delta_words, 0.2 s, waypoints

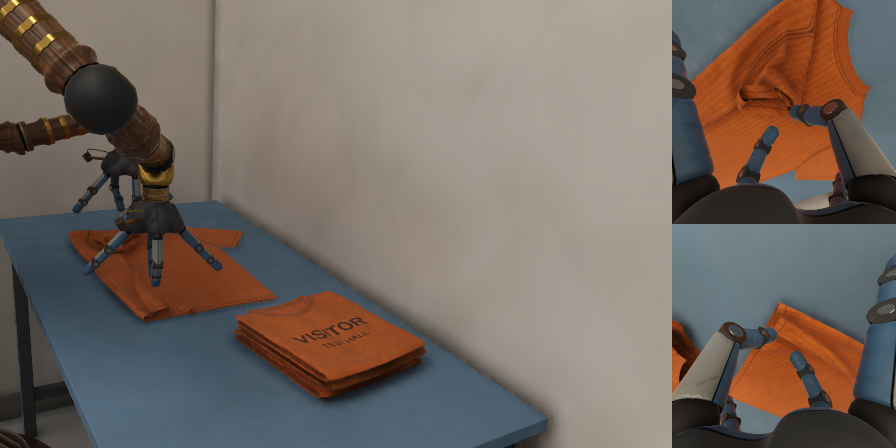R -376 590 1412, -1 100 -4, -34 4 94, 34, tips 0 -27 179, 146 0 158, 0 27 179, -145 0 158. L -577 572 1856, -2 100 0, -72 -1 69, 30, tips 0 24 178, 146 0 157, 0 -25 179, -146 0 157. Base. Camera 1489, 2 30 96, 100 -7 0

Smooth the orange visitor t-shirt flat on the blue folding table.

R left 6 down 6 near 4 tipaway 1 ccw 6 open 1t500500500i501500499m500500500r499500499 L left 7 down 4 near 6 cw 6 open 1t500500500i500500500m500500500r500500500 B500500500
